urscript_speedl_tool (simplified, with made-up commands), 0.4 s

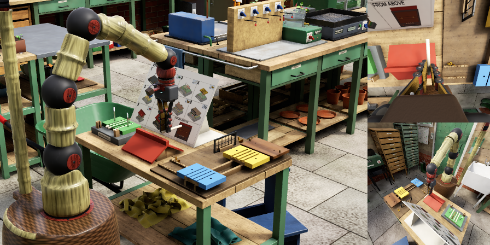R -72 829 2054, -1 100 0, 68 1 -74, 8. Base. Camera 952, 0 37 93, 100 1 0

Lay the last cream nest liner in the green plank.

speedl(in_tool([-0.030, -0.258, -0.033, 0.01, -0.01, 0.00]), a=5)
rq_move(243)
set_base([0.000, 0.000, 0.000])
